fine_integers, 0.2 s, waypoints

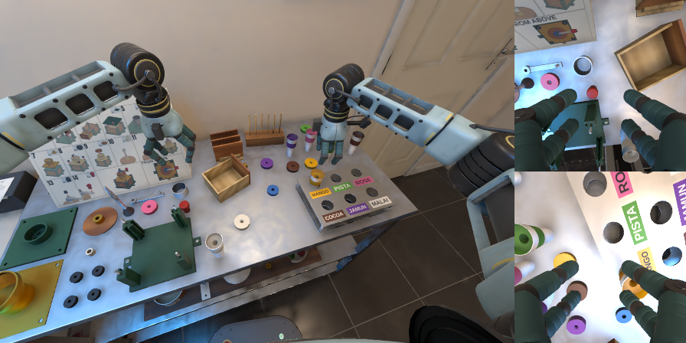R 541 -282 974, -3 -8 -100, -98 22 1, 43, tips 19 -30 131, 19 30 131, -19 30 131, -19 -30 131. L 533 146 1038, 0 0 -100, 0 -100 0, 48, tips 19 32 131, 19 -32 131, -19 -32 131, -19 32 131. Base. Head -8 50. Camera 132 -11 1420, 63 -9 -77, -14 -99 0
54065,-28227,97391,19186,-23908,670,4305,1906,-2954,13105,1857,2971,13095,-1857,2959,13122,-1857,-2972,13123,53252,14600,103815,31416,-7,9,4763,1856,3181,13121,1857,-3202,13132,-1857,-3201,13132,-1857,3201,13131,0,0,0,-1395,8715

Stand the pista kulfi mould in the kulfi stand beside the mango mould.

57346,-30692,97919,22510,-20285,1738,4368,1906,-2980,13108,1857,3018,13100,-1857,3004,13126,-1857,-3017,13127,53212,14595,103843,31407,-5,10,4804,1856,3162,13124,1857,-3240,13136,-1857,-3239,13136,-1857,3239,13135,-19,-18,0,-1395,8715
